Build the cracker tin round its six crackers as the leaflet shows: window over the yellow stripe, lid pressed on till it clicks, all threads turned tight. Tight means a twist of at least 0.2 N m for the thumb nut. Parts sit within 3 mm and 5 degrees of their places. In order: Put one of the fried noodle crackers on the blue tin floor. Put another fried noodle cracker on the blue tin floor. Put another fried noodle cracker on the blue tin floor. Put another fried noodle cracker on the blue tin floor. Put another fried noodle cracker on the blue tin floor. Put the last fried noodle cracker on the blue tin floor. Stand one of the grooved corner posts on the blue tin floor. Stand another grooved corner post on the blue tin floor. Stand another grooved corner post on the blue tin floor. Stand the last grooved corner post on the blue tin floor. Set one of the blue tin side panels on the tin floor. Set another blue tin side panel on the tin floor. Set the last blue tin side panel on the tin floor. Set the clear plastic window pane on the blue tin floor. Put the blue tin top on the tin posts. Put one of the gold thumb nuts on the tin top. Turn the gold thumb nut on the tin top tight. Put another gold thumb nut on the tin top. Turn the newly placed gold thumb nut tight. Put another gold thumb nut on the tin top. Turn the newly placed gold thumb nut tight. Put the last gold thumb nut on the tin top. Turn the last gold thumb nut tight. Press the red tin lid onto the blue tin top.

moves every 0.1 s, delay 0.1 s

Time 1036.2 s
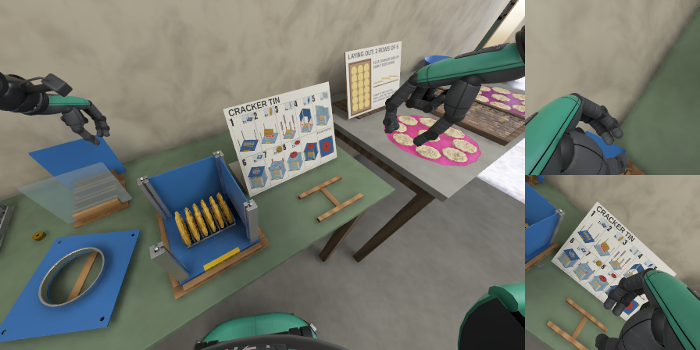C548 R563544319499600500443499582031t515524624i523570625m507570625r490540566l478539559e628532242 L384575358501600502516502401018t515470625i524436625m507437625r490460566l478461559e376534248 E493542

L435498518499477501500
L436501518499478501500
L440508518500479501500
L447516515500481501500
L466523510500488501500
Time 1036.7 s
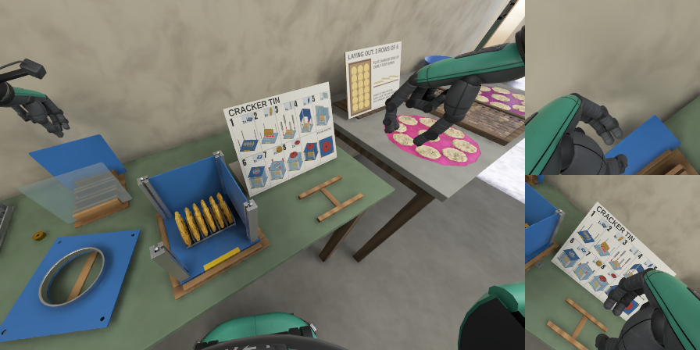C548 R563544319499600500443499582031t515524624i523570625m507570625r490540566l478539559e628532242 L356578365500600501548500412018t515470625i524436625m507437625r490460566l478461559e382535260 E493542

L485525505500494501500e506504509
L497517502
hold
L501500500
hold
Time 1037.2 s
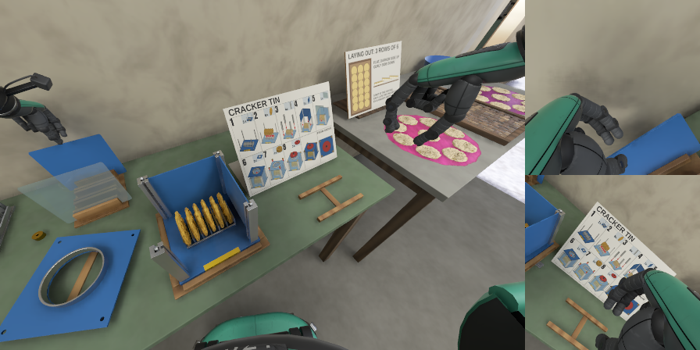C548 R563544319499600500443499582031t515524624i523570625m507570625r490540566l478539559e628532242 L352584367499600501552501415018t515470625i524436625m507437625r490460566l478461559e383536262 E493542

hold
hold
L500508502499500500500
L499517503498500499500
L499524503
L499524502
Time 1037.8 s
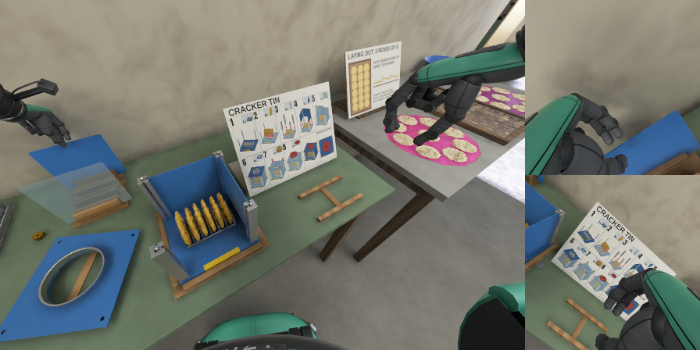C548 R563544319499600500443499582031t515524624i523570625m507570625r490540566l478539559e628532242 L352590367500600499552499415018t515470625i524436625m507437625r490460566l478461559e385538265 E493542

L500522501
L500517500500500500500
L499510499
hold
hold
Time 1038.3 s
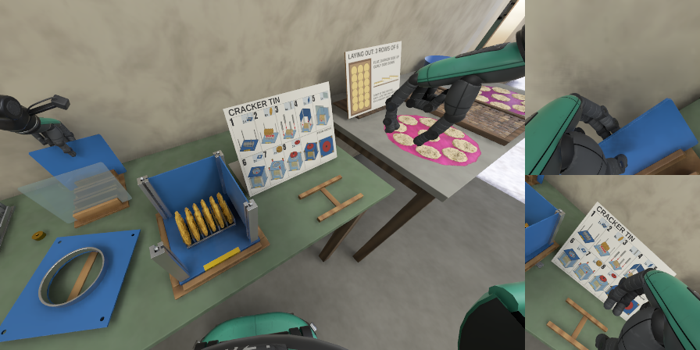C548 R563544319499600500443499582031t515524624i523570625m507570625r490540566l478539559e628532242 L352597368500600499552499415018t515470625i524436625m507437625r490460566l478461559e386541265 E493542

hold
L500500500t500494500i500505500m500505500
hold
Lt500494500i500506500m500506500
Lt500495500i500506500m500506500
Lt500495500i500506500m500506500
Li500506500m500506500
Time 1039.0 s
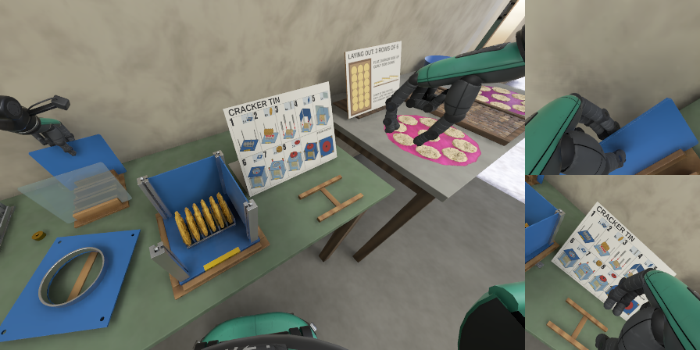C548 R563544319499600500443500582031t515524624i523570625m507570625r490540566l478539559e628532242 L352597368500600499552499415004t515463625i524444626m507445626r490460566l478461559e386541265 E493542

L500496500t501496499i499502499m499501499
L500488500t501488495i498504497m499504496r500500498l501499499
L500480501t502480491i498507495m499508494r500500497l501500497
L499475501t502478490i498509496m499510495l501500497
L499475501r500500497l501500497
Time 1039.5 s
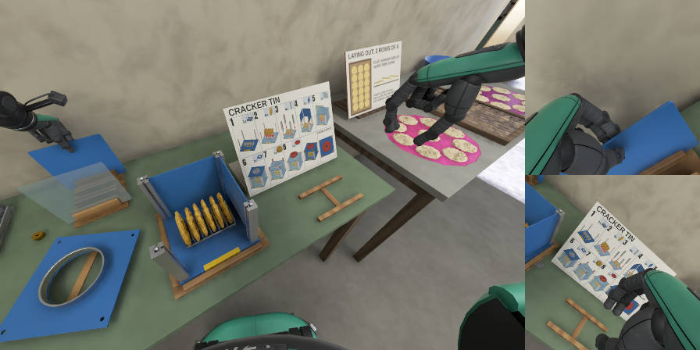C548 R563544319499600500443500582031t515524624i523570625m507570625r490540566l478539559e628532242 L352592368500600499552499415000t515460624i523447624m506447624r490460564l479461557e386539265 E493542

L499480501m499510495r500500497
L500486501i498510496l500500498
Lr500500497l500500498
hold
Lr500499497l500499498
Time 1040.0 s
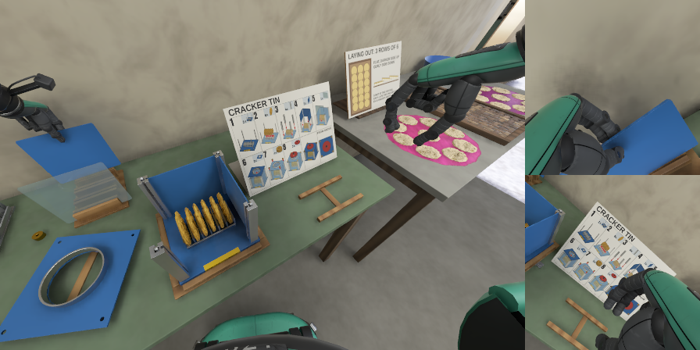C548 R563544319499600500443500582031t515524624i523570625m507570625r490540566l478539559e628532242 L351585368500600499552499415000t515459624i523447625m506447625r490460560l479461554e386537266 E493542

hold
Lt501480492l501502501
Lr500500499l501502501
Ll501501502
Ll501500501
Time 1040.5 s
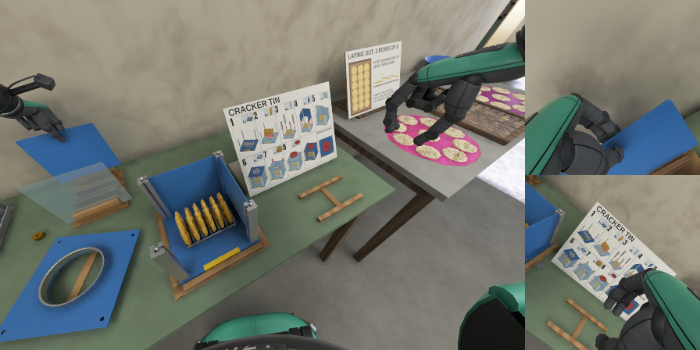C548 R563544319499600500443500582031t515524624i523570625m507570625r490540566l478539559e628532242 L351585368500600499552499415000t515460624i523447625m506447625r490459558l479462554e386537266 E493542

Lt502480491
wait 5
L500487500
L500473500
L501458499
L503451497500502500500e499480500
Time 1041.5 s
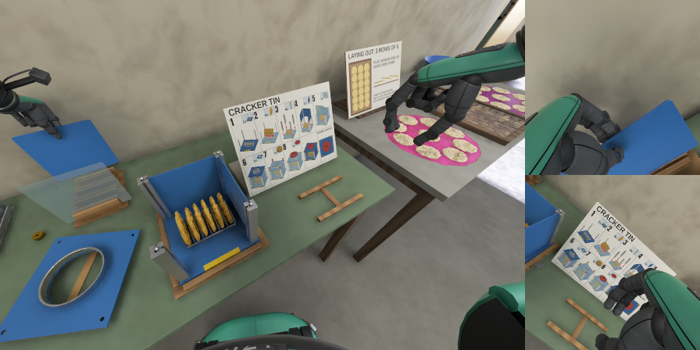C548 R563544319499600500443500582031t515524624i523570625m507570625r490540566l478539559e628532242 L351577368500600499552499415000t515460624i523447625m506447625r490459558l479462554e386534266 E493542

L511443492500506500500e495479492
L521441485500511500500e490482483
L536450475501518500500e482491470
L547462467501524499500e479495460
L554476461501528499500
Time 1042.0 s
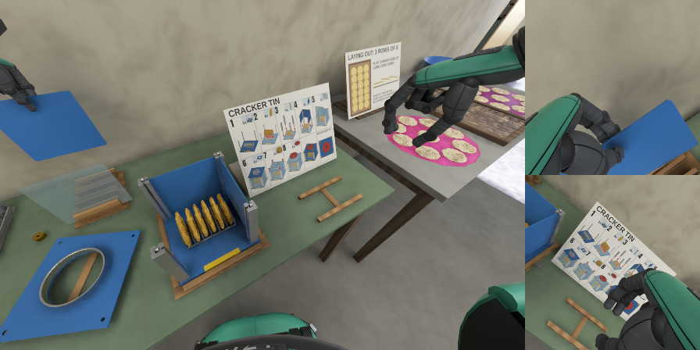C548 R563545319499600500443500582031t515524624i523570625m507570625r490540566l478539559e628533242 L362554362499600500536500407000t515460624i523447625m506447625r490459558l479462554e379528255 E493542

L557482460501530499500
L559486460501531499500
L560487459501531498500
L560487459501531498500
L559487459501531498500
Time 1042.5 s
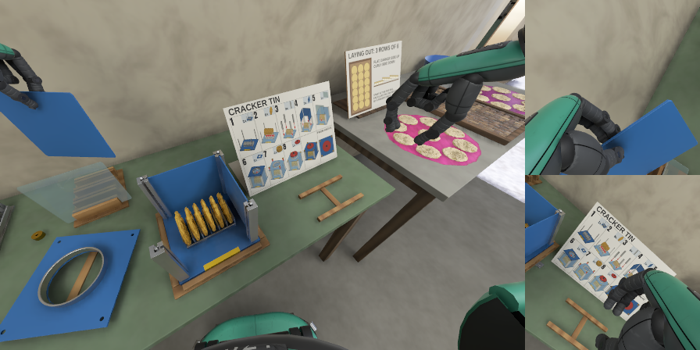C548 R563544319499600500443500582031t515524624i523570625m507570625r490540566l478539559e628532242 L393544339501600503481503402000t515460624i523447625m506447625r490459558l479462554e373528237 E493542

L559487460500531498500
L559487460500530498500
L559487460501530499500
L559488460501531499500
L557488461501530498500
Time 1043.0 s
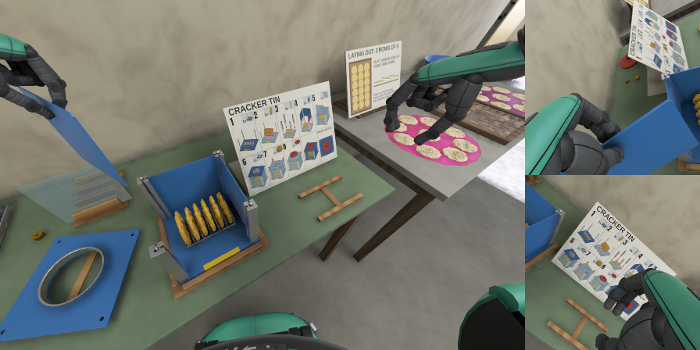C548 R563544319499600500443500582031t515524624i523570625m507570625r490540566l478539559e628532242 L422538319504600504434505425000t515460624i523447625m506447625r490459558l479462554e372527231 E493542

L554491463500528498500e500496504
L543504471500522498500
L531518479500516499500
L516526489499509499500
L507522495
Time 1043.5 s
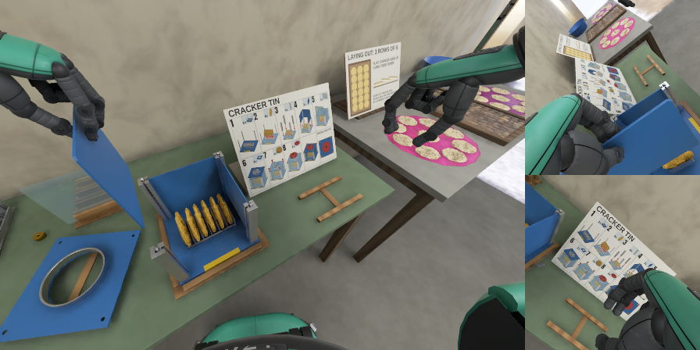C548 R563545319499600500443500582031t515524624i523570625m507570625r490540566l478539559e628532242 L441542306506600503413506451000t515460624i523447625m506447625r490459558l479462554e372528231 E493542

L501513499500501499500
hold
hold
hold
L500501500
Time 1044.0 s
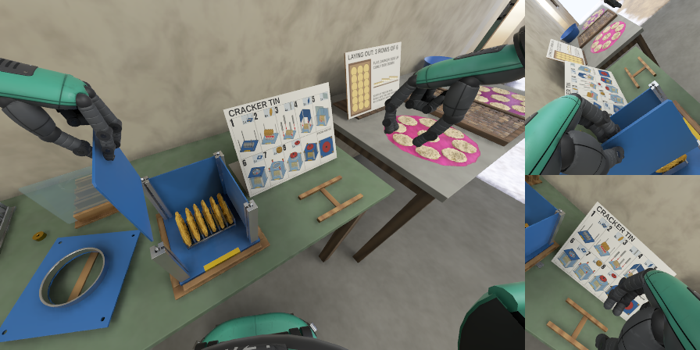C548 R563545319499600500443499582031t515524624i523570625m507570625r490540566l478539559e628532242 L441546306507600503413507452000t515460624i523447625m506447625r490459558l479462554e372529229 E493542

L500503500
L500504500
L500504500
L500503500
L500504500
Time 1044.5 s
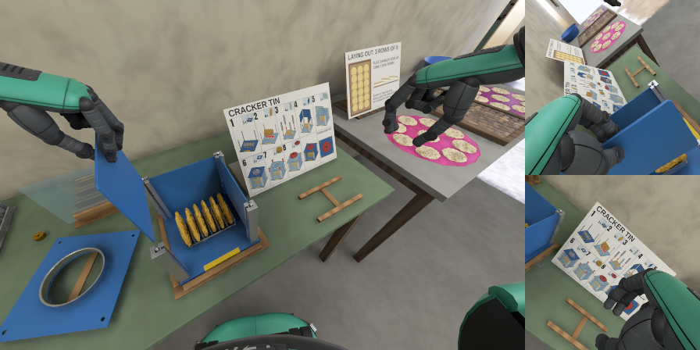C548 R563545319499600500443500582031t515524624i523570625m507570625r490540566l478539559e628532242 L441548306507600503413507452000t515460624i523447625m506447625r490459558l479462554e372529229 E493542

L499504500
L499505499
L500505499
L501506500
hold
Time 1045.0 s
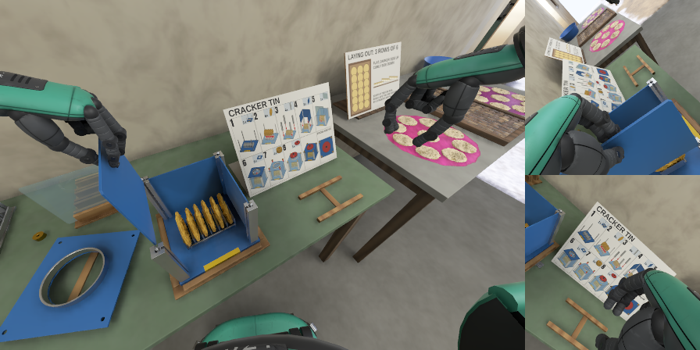C548 R563545319499600500443500582031t515524624i523570625m507570625r490540566l478539559e628532242 L441551306507600503413507452000t515460624i523447625m506447625r490459558l479462554e372529228 E493542

L500501500
hold
hold
L500511500
L500524500
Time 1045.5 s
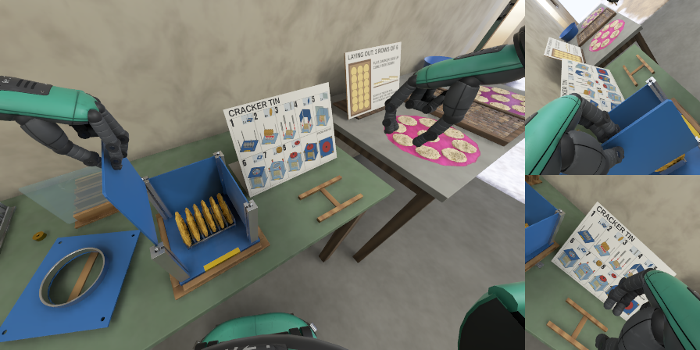C548 R563545319499600500443499582031t515524624i523570625m507570625r490540566l478539559e628532242 L441552306507600503413507452000t515460624i523447625m506447625r490459558l479462554e372529227 E493542

L500540500499500500500
L500549500
L500555500
L500555499
L500551499
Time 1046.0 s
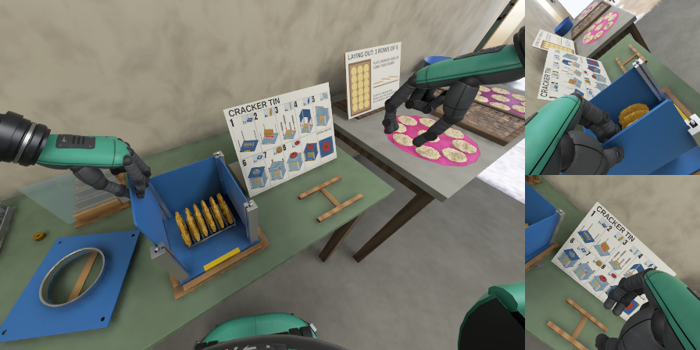C548 R563545319499600500443500582031t515524624i523570625m507570625r490540566l478539559e628532242 L441577305507600501413507452000t515460624i523447625m506447625r490459558l479462554e372531224 E493542

L500545499
L500534500
L500522500
L500510500
hold
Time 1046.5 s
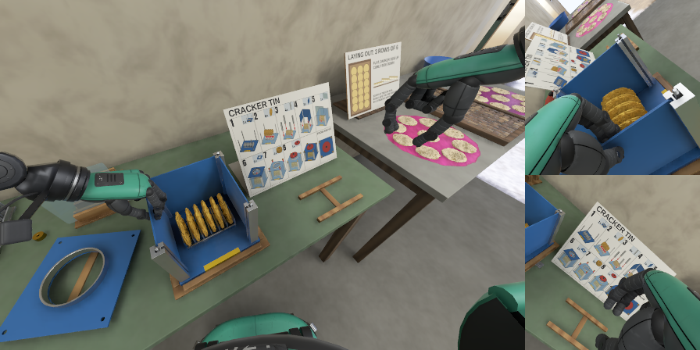C548 R563545319499600500443500582031t515524624i523570625m507570625r490540566l478539559e628532242 L441592305507600502413507452000t515459624i523447625m506447624r490459558l479462554e372533224 E493542

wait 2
Lt501485494i499507497m500507496l500501500
Lt500495498i500502499m500503499l500501500
Lt500501500i500499500m500499500l500499500
Lt500501500i500498500l500499500
Lt500501500i500498500m500498500
Lt500502500i500498500m500498500
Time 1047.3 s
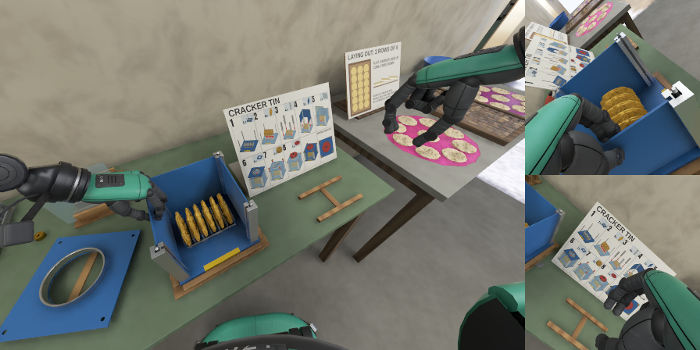C548 R563545319499600500443500582031t515524624i523570625m507570625r490540566l478539559e628532242 L441592305507600502413507452002t515462624i524445625m506445625r490459557l479461554e372533224 E493542

Lt500506500i500495500m500494500r500500502l501500501
Lt500507500i500493500m500493500r500502503l500500503
Lm500494500r500501506
Ll500500502
L500498500m500498501l501500502
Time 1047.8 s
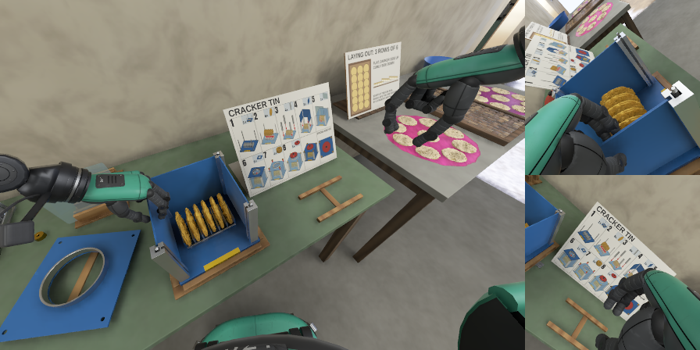C548 R563545319499600500443499582031t515524624i523570625m507570625r490540566l478539559e628532242 L441592305507600502413507452016t515469624i524438625m506438625r490461563l478462557e372533224 E493542

L500486500i500499501r500500502
L500473500r500500502
L498461501500499500500l500500501
L494458503500496500500
L478468509499486500500l500499501
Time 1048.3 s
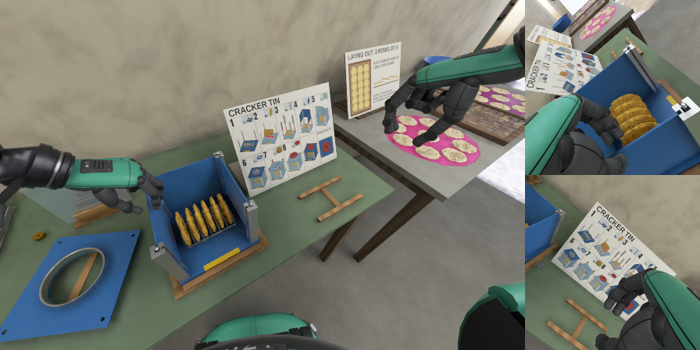C548 R563545319499600500443500582031t515524624i523570625m507570625r490540566l478539559e628532242 L440579306507600502414507450018t515469624i524436626m506436626r490460565l479462559e372531223 E493542

L462482515499475500500r500499501
L452494519499468500500
L451498520499467501500e500498485
L451500520499467501500e500501491
L450500521499466501500
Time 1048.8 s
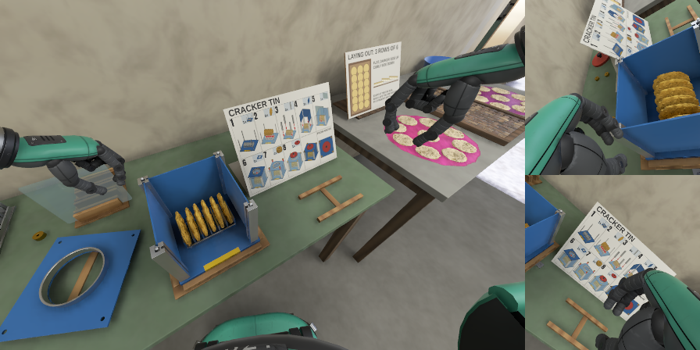C548 R563544319499600500443499582031t515524624i523570625m507570625r490540566l478539559e628532242 L416574316505600503454505412018t515469624i524436626m506436626r491460566l479461559e372529215 E493542

L450500521499466501500
L451502520499467501500
L451501520499467501500
L451500521499466501500
L450500521499466501500
